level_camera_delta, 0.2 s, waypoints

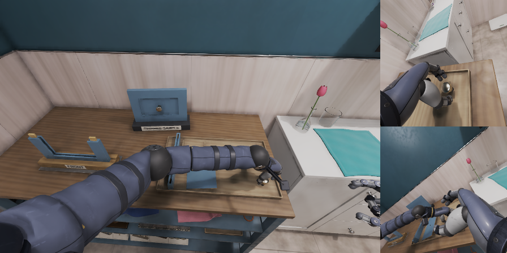R 410 406 173, -89 20 40, 38 -13 92, 62, tips 15 8 124, 24 85 125, 7 85 125, -10 40 66, -21 39 60. L 306 619 348, 0 100 0, -89 0 -46, 48, tips 15 -15 124, 24 -78 126, 6 -78 125, -10 -40 66, -21 -39 60. Base. Head 16 43. Camera 667, 0 68 73, 100 0 0

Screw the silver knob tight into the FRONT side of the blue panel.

R500500500500500500501t500500500i500500500m500500500r500500500l499500500 L500503500500500500501t500500500i500500500m499500501r500500500l500500500 B500500500
